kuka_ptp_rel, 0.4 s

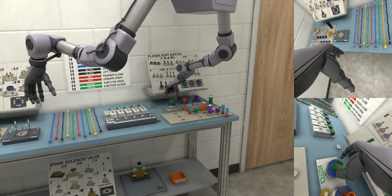R joints -8 19 79 35 -36 -23, 403 -392 946, 1 1 -100, 99 17 1, 25, tips 15 19 124, 23 74 126, 5 43 67, -11 41 60, -27 39 54. L joints 18 27 85 26 -87 3, 492 451 1142, -37 -5 -93, -93 -7 37, 96, tips 15 12 123, 26 -105 124, 5 -106 125, -16 -106 122, -40 -102 103. Torso joints 781. Base. Camera -441 945 1402, 60 -75 -28, -79 -61 -3

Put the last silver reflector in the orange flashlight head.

R: PTP_REL {A1 -8.63, A2 0.66, A3 14.37, A4 -6.53, A5 -3.77, A6 9.35}
R: GRIP(24.1)
R: SET_thumb({thumb_x 0.4, thumb_y 1.3, thumb_z 0.0})
R: SET_middle({middle_x 0.0, middle_y -0.2, middle_z 3.7})
R: SET_ring({ring_x 0.2, ring_y 0.0, ring_z 2.9})
R: SET_little({little_x -0.6, little_y -1.1, little_z 2.3})
